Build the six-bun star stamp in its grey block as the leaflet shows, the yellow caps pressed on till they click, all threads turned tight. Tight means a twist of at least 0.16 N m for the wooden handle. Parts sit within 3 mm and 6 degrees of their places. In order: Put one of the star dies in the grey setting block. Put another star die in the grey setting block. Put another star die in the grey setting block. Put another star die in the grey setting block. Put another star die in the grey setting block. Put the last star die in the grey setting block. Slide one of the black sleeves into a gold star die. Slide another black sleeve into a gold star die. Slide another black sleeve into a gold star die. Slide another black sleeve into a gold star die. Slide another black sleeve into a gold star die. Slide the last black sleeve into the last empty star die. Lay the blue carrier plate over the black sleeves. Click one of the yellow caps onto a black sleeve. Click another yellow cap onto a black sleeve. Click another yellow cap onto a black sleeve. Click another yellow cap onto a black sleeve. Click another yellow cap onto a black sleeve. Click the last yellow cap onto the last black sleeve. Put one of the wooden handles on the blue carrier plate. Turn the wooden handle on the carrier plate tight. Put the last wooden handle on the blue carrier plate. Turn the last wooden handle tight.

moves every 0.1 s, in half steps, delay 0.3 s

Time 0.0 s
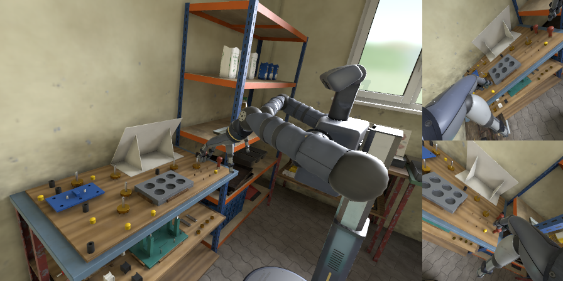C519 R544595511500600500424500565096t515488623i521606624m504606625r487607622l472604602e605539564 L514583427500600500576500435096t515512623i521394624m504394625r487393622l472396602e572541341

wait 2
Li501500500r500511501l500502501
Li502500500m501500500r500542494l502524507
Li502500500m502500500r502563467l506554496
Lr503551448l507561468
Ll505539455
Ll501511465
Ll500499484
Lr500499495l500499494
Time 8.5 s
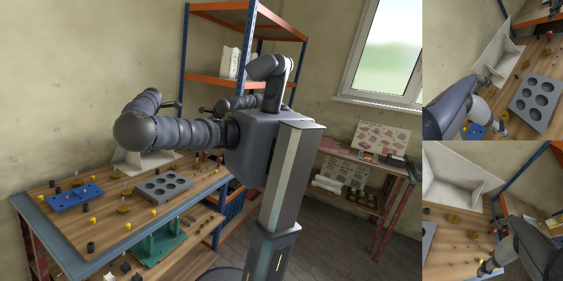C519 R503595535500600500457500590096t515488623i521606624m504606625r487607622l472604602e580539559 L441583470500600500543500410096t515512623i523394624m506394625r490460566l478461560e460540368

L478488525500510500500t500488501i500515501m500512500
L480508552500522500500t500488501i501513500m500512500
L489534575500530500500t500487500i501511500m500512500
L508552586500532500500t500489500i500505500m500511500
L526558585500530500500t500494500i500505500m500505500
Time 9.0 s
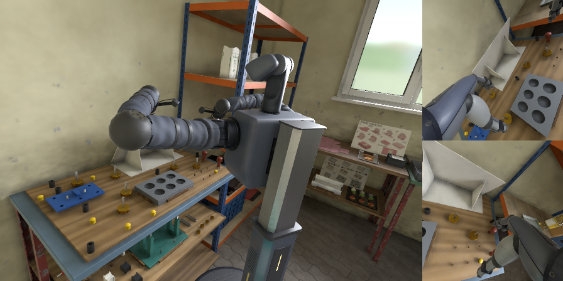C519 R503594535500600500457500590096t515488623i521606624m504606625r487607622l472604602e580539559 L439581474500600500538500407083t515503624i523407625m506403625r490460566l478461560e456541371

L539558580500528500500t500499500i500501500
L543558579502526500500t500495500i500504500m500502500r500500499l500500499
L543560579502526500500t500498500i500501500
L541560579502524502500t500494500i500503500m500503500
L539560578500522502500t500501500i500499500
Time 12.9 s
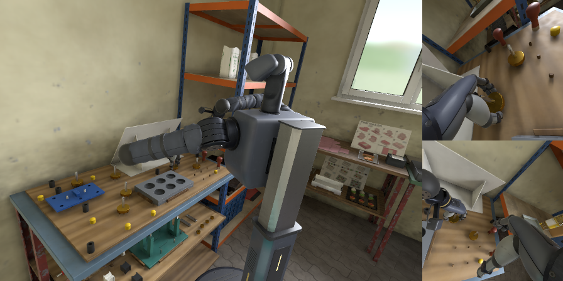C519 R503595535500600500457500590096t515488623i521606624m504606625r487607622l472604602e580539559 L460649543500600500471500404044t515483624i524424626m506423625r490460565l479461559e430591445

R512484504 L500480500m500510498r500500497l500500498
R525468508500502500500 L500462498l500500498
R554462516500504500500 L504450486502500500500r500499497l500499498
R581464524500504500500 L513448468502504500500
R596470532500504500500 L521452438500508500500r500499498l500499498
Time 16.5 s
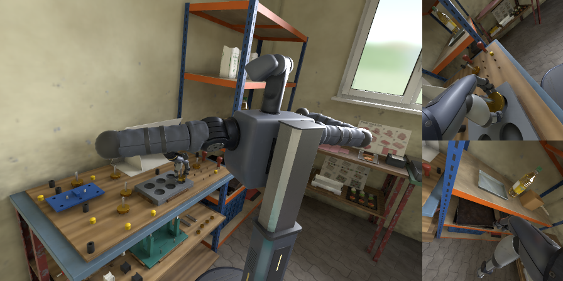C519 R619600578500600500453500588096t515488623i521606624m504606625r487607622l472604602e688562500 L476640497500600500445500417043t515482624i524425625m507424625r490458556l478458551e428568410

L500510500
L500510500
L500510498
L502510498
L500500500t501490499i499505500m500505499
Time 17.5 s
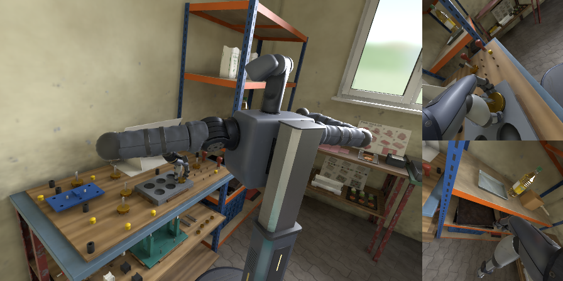C519 R619600578500600500453500588096t515488623i521606624m504606625r487607622l472604602e688562501 L476643498500600500445500417045t516484624i524424625m506424625r490457556l478458551e427570411

L500500500
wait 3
L500498500r500501502l500501501
L500494500r500501504l500502503
Lr500501504l500501504
Lt499500500l500501502
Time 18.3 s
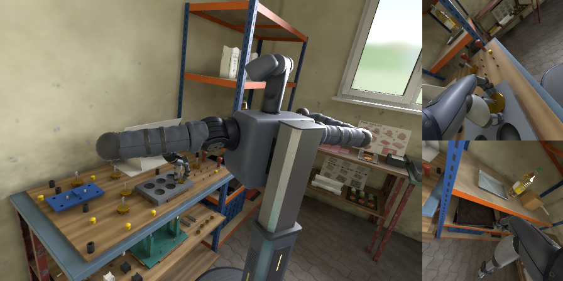C519 R619600578500600500453500588096t515488623i521606624m504606625r487607622l472604602e688562501 L476643497500600500445500417052t516487624i524420625m506420625r490457556l478458551e428570410

Lr500502504l501501505
hold
L500498500r500502503l501501504
L500486500r500500502
L499472504t500502500i500497500m500497500r500500502
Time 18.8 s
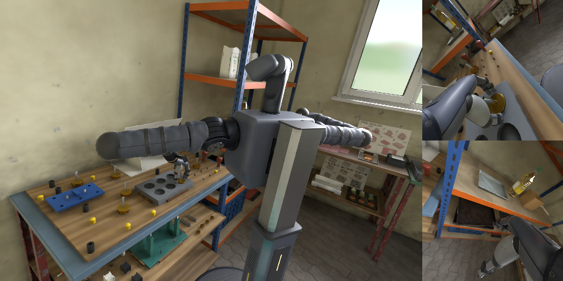C519 R619600578500600500453500588096t515488623i521606624m504606625r487607622l472604602e688562501 L476642498500600500445500417052t515487624i524420625m506420625r490460562l478461556e427570410

L494472527500498500500t500503500i500496500m500496500l500500501
L488478557500496500500m500497500r500499501
L486484583r500499501
L490488598
L503482602500502500500
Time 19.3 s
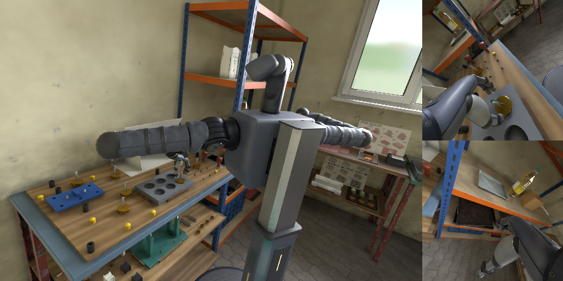C519 R619600577500600500453500588096t515488623i521606624m504606625r487607622l472604602e688562501 L475638500500600500445501416056t515488624i524418625m507417625r490461565l479461559e427570411

L518472598500506500500
L535470594502508502500
L546472590502510502500e517522608
L554480585502510500500
L557492581500510500500
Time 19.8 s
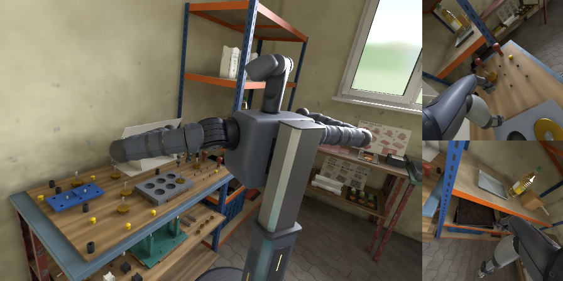C519 R619600578500600500453500588096t515488623i521606624m504606625r487607622l472604602e688562501 L475632527501600500444500417058t515490624i524417625m507416625r490460566l478461560e427583434

L552504570500508500500
L544512559502506500500
L531518539502504500500
L519518521
L509514509
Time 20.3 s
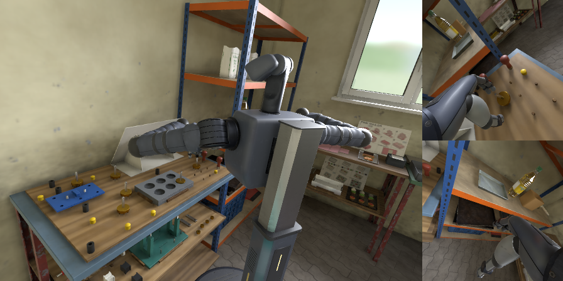C519 R619600578500600500453500588096t515488623i521606624m504606625r487607622l472604602e688562500 L489629549500600499437500423058t515490624i524417625m507416625r490460566l478461560e434589461

hold
hold
hold
hold
L498518500
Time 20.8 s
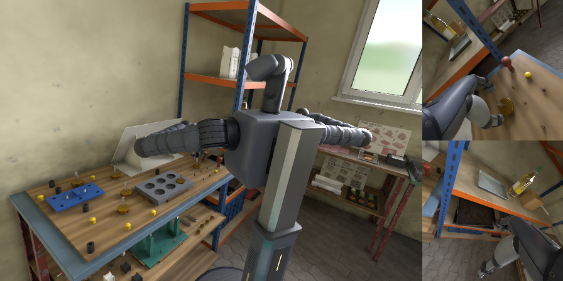C519 R619600578500600500453500588096t515488623i521606624m504606625r487607622l472604602e688562500 L493633554500600500436500423058t515490624i524417625m507416625r490460566l478461560e438591468

L498538498
L500550498
L500552500
L500544500
L500534500t500499500
L500522500t500495500i500503500m500502500r500500499l500500499
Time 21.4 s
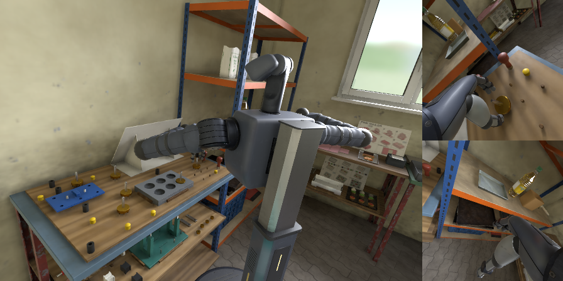C519 R619600578500600500453500588096t515488623i521606624m504606625r487607622l472604602e688562500 L493640554500600500436500423058t515490624i524417625m507416625r490460566l478461560e438594467

L500514498t500496500m500503500r500500501l501500500
L500506500t500495500i500505500m500505500r500500501
L500502500t500496500i500505500m500505500r500500501
Lt500496500i500505500m500505500
Lt500496500i500505500m500505500
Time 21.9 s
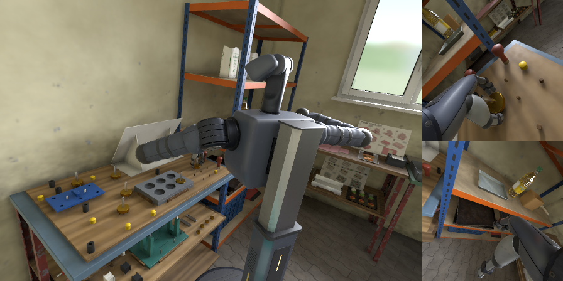C519 R619600578500600500453500588096t515488623i521606624m504606625r487607622l472604602e688562500 L493648554500600500436500423053t515487624i524419625m506418625r490460566l479461559e440598466

Lt500500499i500501500m500501500
Lt500493499i499503500m500504499r500500498l500500499
Lt501485498i499506499m500507498r500500497l500500497
Lt501481497i499509499m500509498r500500497
Lr500500497l501500497
Lt502482496i499511498m499511497r500500497l501499497
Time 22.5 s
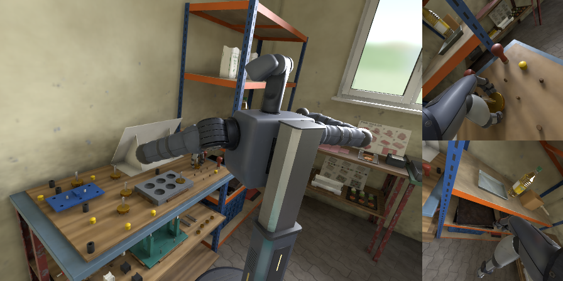C519 R619600578500600500453500588096t515488623i521606624m504606625r487607622l472604602e688562500 L493648554500600500436500423045t515483624i524423626m506423626r490460565l479461559e440598466

L500498500r500500497
L500482500r500500497l500500498
L498464500500498500500r500500497l500500498
L491448491
L481446475500496500500e475470480
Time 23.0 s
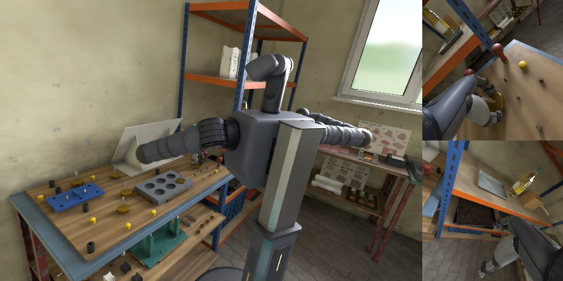C519 R619600578500600500453500588096t515488623i521606624m504606625r487607622l472604602e688562501 L493648554500600500436500423043t515482624i524424625m506424625r490460561l479460555e440598466

L465462450500492500500t500481496r500499498l500499498e465472450
L450484430500490500500e461478420
L443492417500486500500e463476406
L444488415498484500500r499499499l500499499
L446484415498484500500
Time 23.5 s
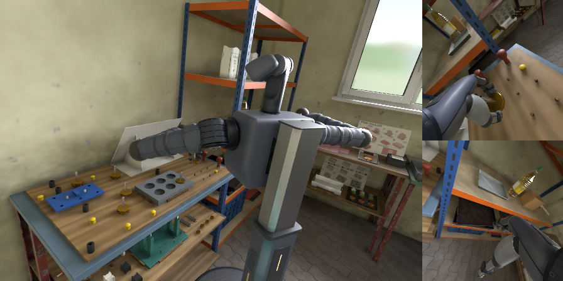C519 R619600578500600500453500588096t515488623i521606624m504606625r487607622l472604602e688562501 L487637546500600500439500420043t515482624i524424625m506424625r490460557l479460552e435592460

L446484415500482500500
L445490417500482500500r500498499
L445500421498482500500
L451508434498484500500
L459514448500486500500
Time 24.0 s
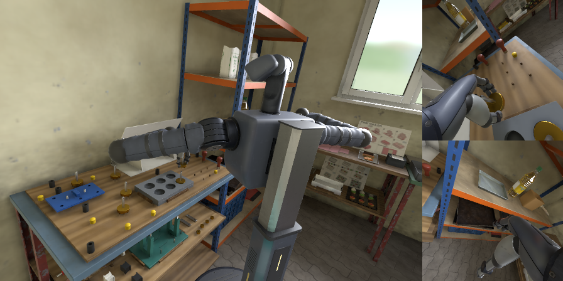C519 R619600578500600500453500588096t515488623i521606624m504606625r487607622l472604602e688562501 L472634523500600501453500412043t515482624i524424625m506424625r490459556l478459551e427583433

L473518466500492500500
L485518482498496500500
L493512493
hold
hold
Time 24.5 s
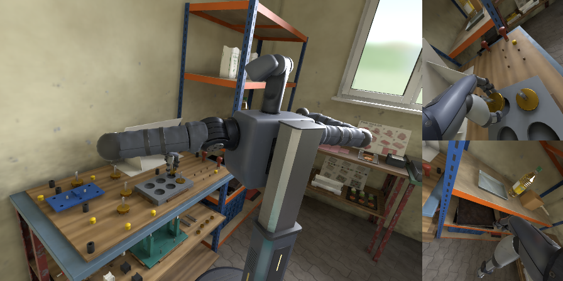C519 R619600578500600500453500588096t515488623i521606624m504606625r487607622l472604602e688562501 L462637509500600500463500407043t515482624i524424625m506424625r490457556l478459551e427571413

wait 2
L502500498
L507502497
L507506497
L502508498
L500508500
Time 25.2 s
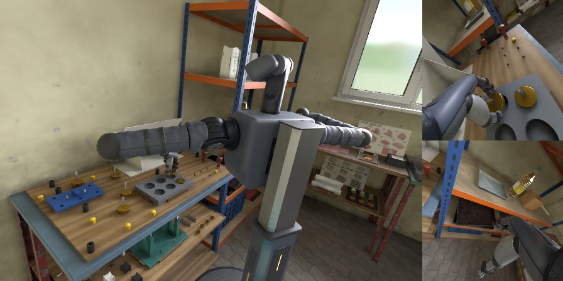C519 R619600578500600500453500588096t515488623i521606624m504606625r487607622l472604602e688562501 L461639508500600500464500407043t515482624i524424625m506424625r490457556l478459551e427571413

L500508500
L500510500
L500510500
L502508500t501490499i499505499m500505499
L502504500500498500500t501500500i500499500m500501500
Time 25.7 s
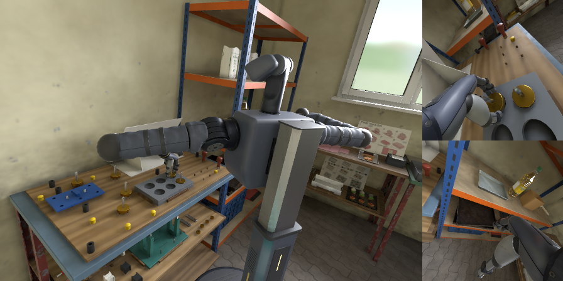C519 R619600578500600500453500588096t515488623i521606624m504606625r487607622l472604602e688562501 L462642507500600500464500407043t515482624i524424625m506424625r490457556l478459551e427572413

L500498498t500501500i500498500m500498500
L500496498t500502500i500497500m500497500
L500494500t500503500i500497500m500497500
Lr500501501l500500501
Lr500502504l500501503
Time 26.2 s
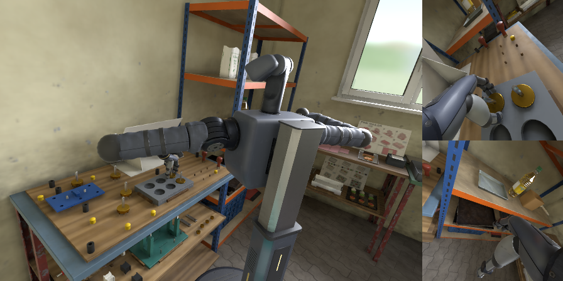C519 R619600578500600500453500588096t515488623i521606624m504606625r487607622l472604602e688562501 L462643507500600500465500406046t515484624i524423625m506422625r490457556l478459551e427573413

Lr500503505l501503504
Lm501500500r500501506l501502505
L500490500t500504500i500496500m501496500l500501503
L498472500r500500502l500500502
L480460499500494500500m500497500r500500502l500500502
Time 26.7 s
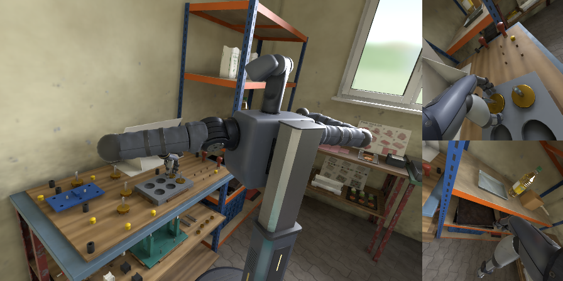C519 R619600578500600500453500588096t515488623i521606624m504606625r487607622l472604602e688562501 L462642507500600500465500406051t515487624i524420625m506420625r490460560l479461554e427572413

L448464498500484500500r500500502
L417476498500476500500r500500502l501500502
L400490495500472500500r500500502
L394498493500470500500l500500501
L395498489500468500500l500500501
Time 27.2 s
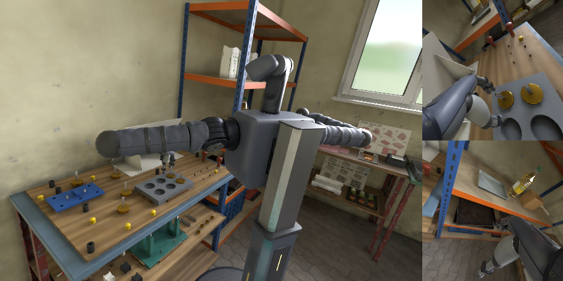C519 R619600578500600500453500588096t515488623i521606624m504606625r487607622l472604602e688562501 L454635507500600500472500404059t514490624i524416625m506416625r490459564l478461558e427568410

L395492483500468500500
L396486477500468502500
L399480473502470502500
L399476471502470502500
L400476467500468500500
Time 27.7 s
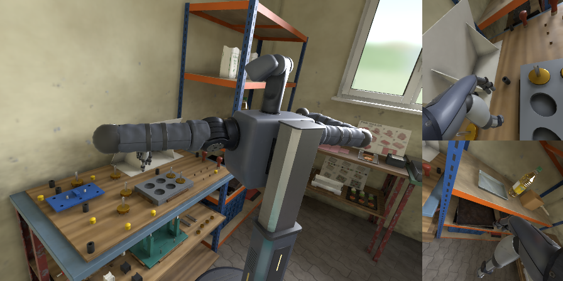C519 R619600578500600500453500588096t515488623i521606624m504606625r487607622l472604602e688562501 L425633504500600499501499400059t514490624i524416625m506416625r490460566l479461559e429561405

L402478463500468500500
L401480461500470502500
L401486461500468502500
L401494461500468500500
L401502459500468500500
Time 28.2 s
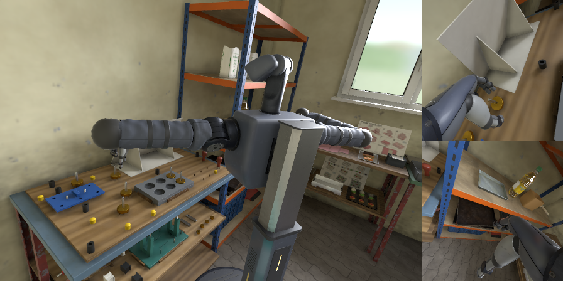C519 R619600578500600500453500588096t515488623i521606624m504606625r487607622l472604602e688562501 L398627495500600500530500405059t514490624i524416625m506416625r490460566l479461560e431556400

L403510459500468502500
L405514462500468502500
L412518465500470500500
L426522469500474500500
L445522478498480502500
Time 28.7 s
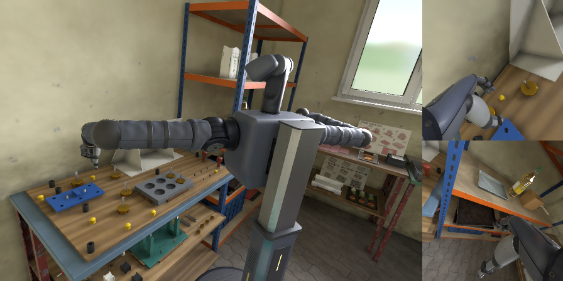C519 R619600578500600500453500588096t515488623i521606624m504606625r487607622l472604602e688562501 L371627484500600500557500418059t514490624i524416625m506416625r490460566l479461560e430557401

L466522485498488502500
L483516493500494502500
L492506497
hold
hold
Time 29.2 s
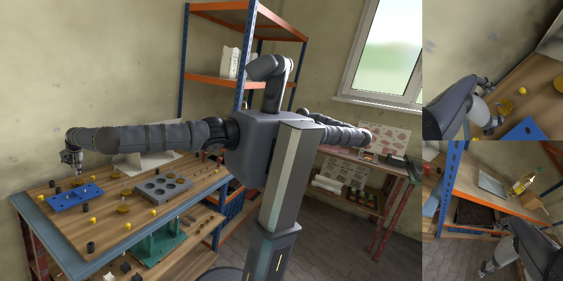C519 R619600578500600500453500588096t515488623i521606624m504606625r487607622l472604602e688562501 L356632477500600500571500430059t514490624i524416625m506416625r490460566l479461560e428563406

hold
hold
L502520500
L502538500
L502550500
L500552500
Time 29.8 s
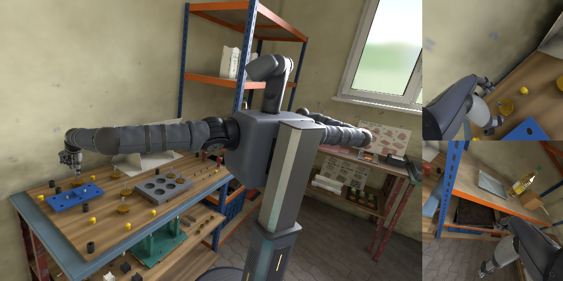C519 R619600578500600500453500588096t515488623i521606624m504606625r487607622l472604602e688562501 L355633477499600500572500430059t514490624i524416625m506416625r490460566l479461560e428564407

L502546500e498512512
L502532500t501499500
L500520500t501494500i500503500m500503500
L500516500t500496500i500504500
Lt500495500i500505500m500505500
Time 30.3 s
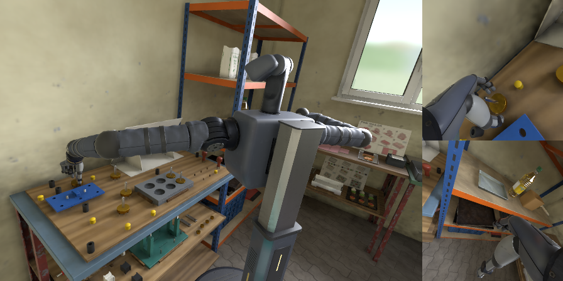C519 R619600578500600500453500588096t515488623i521606624m504606625r487607622l472604602e688562501 L355646477500600500572500430059t514490624i524416625m506416625r490460566l479461560e427568410

Lt500496500i500505500m500505500
Lt500496500i500505500m500505500
Lt500496500i500505500m500505500
Lt500498500i500501500m500501500
Lt501491499i499504500m500504499r500500498l500499498
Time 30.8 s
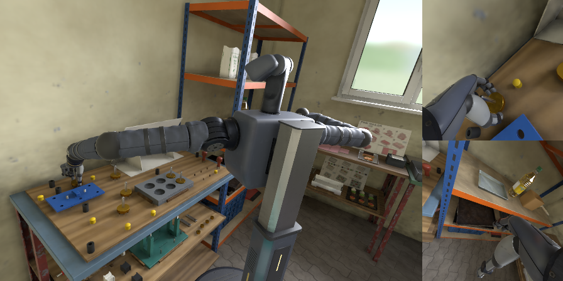C519 R619600578500600500453500588096t515488623i521606624m504606625r487607622l472604602e688562501 L355648477500600500572500430047t515484624i524422625m506422625r490460566l479461560e427570411

Lt501483497i499507499m500507498r500500497l501500497
Lt501481496i499509498m500509497l501500497
Lt501480496i499511498m500511497r500500497l501499497
Lr500500497l501500498
Ll500500498
L500494500500498500500r500500497l500500498
L500476500
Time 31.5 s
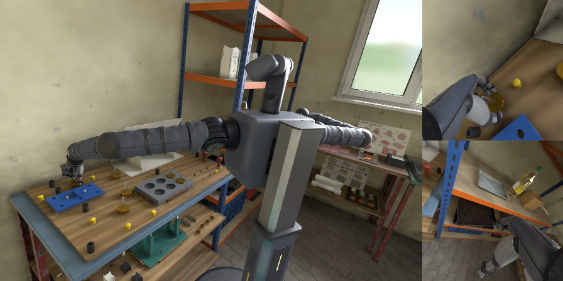C519 R619600578500600500453500588096t515488623i521606624m504606625r487607622l472604602e688562501 L355648477500600500572500430043t515482624i524424625m506424625r490460563l479461556e427570411

L504460501500500500500r500499497l500499498
L516450502500504500500
L533450507500512500500
L559452513500522500500r499499498l500499499
L584458518500530500500
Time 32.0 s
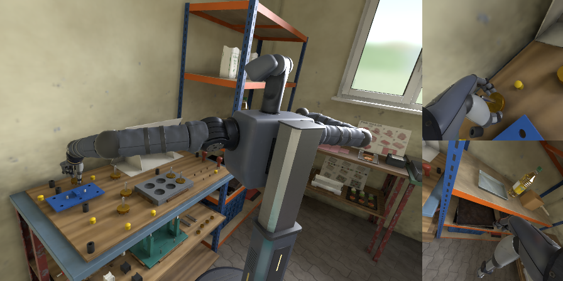C519 R619600578500600500453500588096t515488623i521606624m504606625r487607622l472604602e688562501 L356644477500600500572500431043t515482624i524424625m506424625r490459559l479460553e427567410

L596462522500534498500
L599466525500534498500
L599470525500534498500
L599474527500534498500
L601478527500532498500
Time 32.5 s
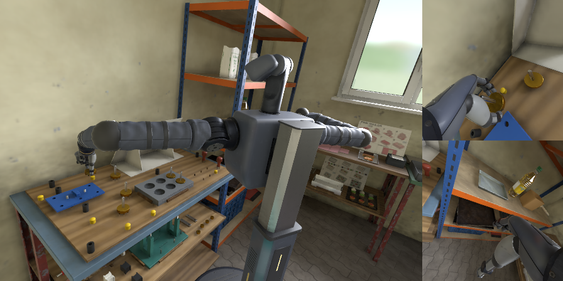C519 R619600578500600500453500588096t515488623i521606624m504606625r487607622l472604602e688562501 L373633481500600500556500417043t515482624i524424625m506424625r490458556l478459551e430557401

L603482527500532498500
L601488525500532500500
L604496521500530500500
L605504511500530498500
L605508501500530498500
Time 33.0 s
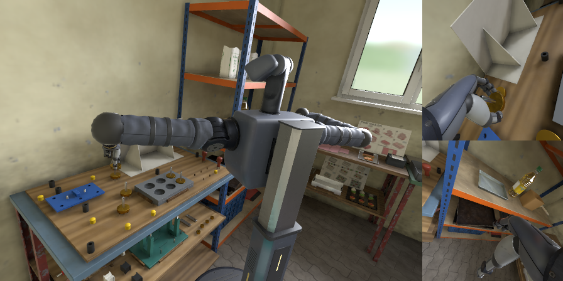C519 R619600578500600500453500588096t515488623i521606624m504606625r487607622l472604602e688562501 L397627487500600499531500405043t515483624i524424625m506424625r490458556l478459551e433550396

L604512493500532498500
L603514487500532498500
L602516483500532498500e505502493
L602518481500532498500e502506498
L600520480500532500500
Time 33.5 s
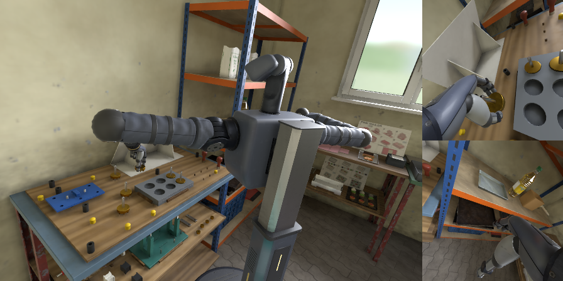C519 R619600578500600500453500588096t515488623i521606624m504606625r487607622l472604602e688562501 L428628491499600500499500400043t515482624i524424625m506424625r490458556l478459551e434547394

L594522479500530500500
L580524481500526498500
L561524485500520498500
L540522490500512498500
L523518495500506500500
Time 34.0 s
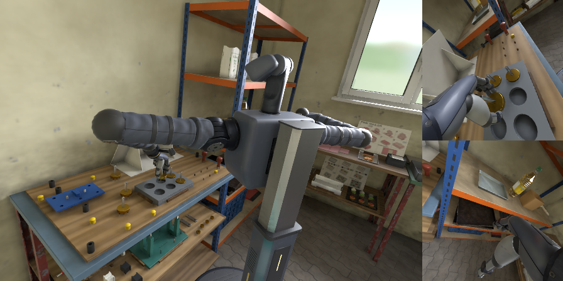C519 R619600578500600500453500588096t515488623i521606624m504606625r487607622l472604602e688562501 L453633486499600500472500404043t515483624i524424625m506424625r490458556l478459551e434548394

L508510497
hold
L500498500
hold
hold
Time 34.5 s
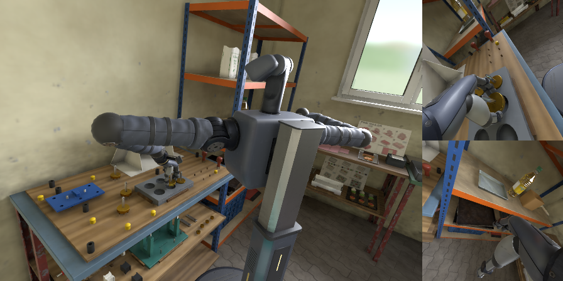C519 R619600578500600500453500588096t515488623i521606624m504606625r487607622l472604602e688562501 L465639483500600500460500408043t515483624i524424625m506424625r490458556l478459551e433551396

hold
L502502500
L502504500
L502508498
L502508498
L500510500
L500510500
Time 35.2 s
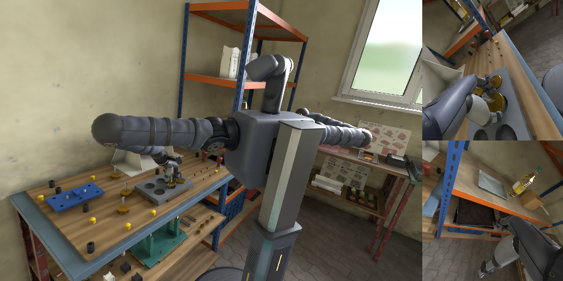C519 R619600578500600500453500588096t515488623i521606624m504606625r487607622l472604602e688562501 L465640483500600500460500408043t515483624i524424625m506424625r490458556l478459551e433551396

L500510500
L500508500t501487498i499507499m500506499r500499500
Lt500497500i500502500m500502500r500499500
Lt500501500i500499500m500499500r500501500
L500496500t500502500i500497500m500498500r500501500
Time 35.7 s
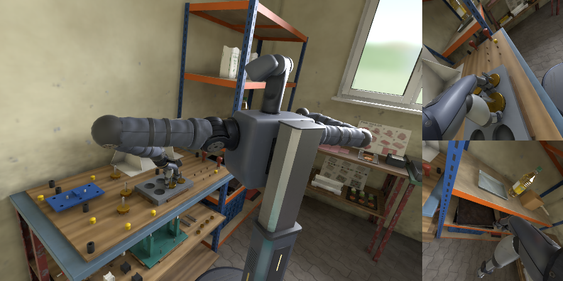C519 R619600578500600500453500588096t515488623i521606624m504606625r487607622l472604602e688562501 L465642483500600500460500408043t515483624i524424625m506424625r490458556l478459551e432553397

L500494500t500503500i500496500m500496500
Li500497500m500497500
Lr500500503l500501501
Lr500501504l500502505
Lr500499505
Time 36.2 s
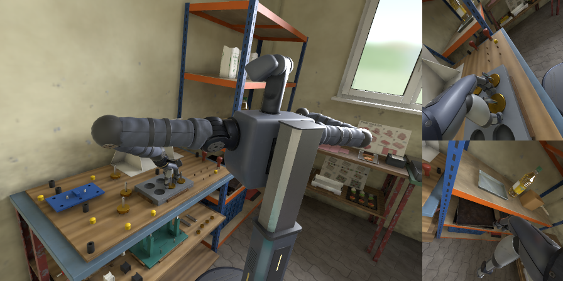C519 R619600578500600500453500588096t515488623i521606624m504606625r487607622l472604602e688562501 L465642483500600500460500408050t515486625i524421625m507421625r490459556l478459551e432553397

L500496500r500501505l500501503
L500480500r500501504l501500502
L487468504500496500500t500503500i500496500m500496500r500501503l501500502
L458470512500484500500r500500502
L430478520500474500500r500500502l500500502
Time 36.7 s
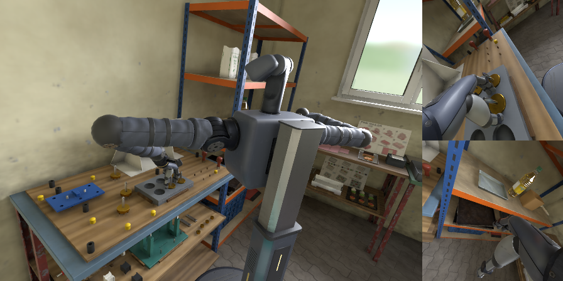C519 R619600578500600500453500588096t515488623i521606624m504606625r487607622l472604602e688562501 L465641483500600500460500408052t515487625i524420625m507420625r490459563l478461556e432553397

L409490525500468500500
L399498530500466500500
L397502529500464500500
L397504527500464500500
L397504525500466500500
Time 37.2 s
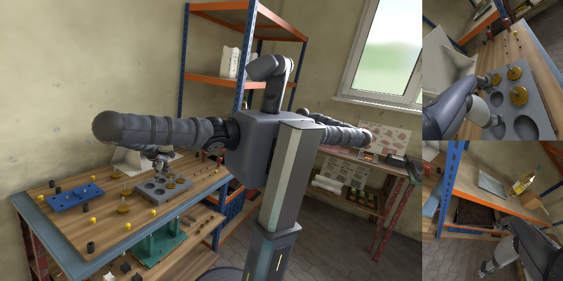C519 R619600578500600500453500588096t515488623i521606624m504606625r487607622l472604602e688562501 L452636487500600500476500403059t515490625i524416625m507416625r490460566l478461559e434549395

L395500525500466502500
L396496523502468502500
L396490521502468502500
L398482521500468500500
L404478520500470500500
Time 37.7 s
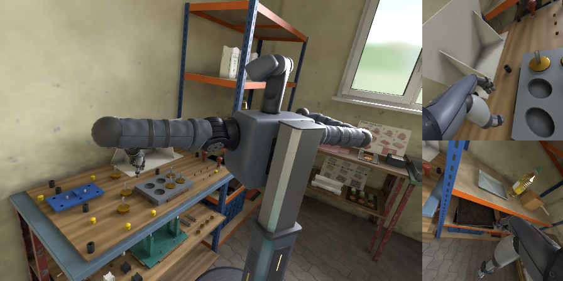C519 R619600578500600500453500588096t515488623i521606624m504606625r487607622l472604602e688562501 L421636495501600500512500401059t515490625i524416625m507416625r490460566l478461559e431554399

L418482518500474502500
L433490514500478502500
L454500509500484502500
L475508506500492502500
L490506503500496502500
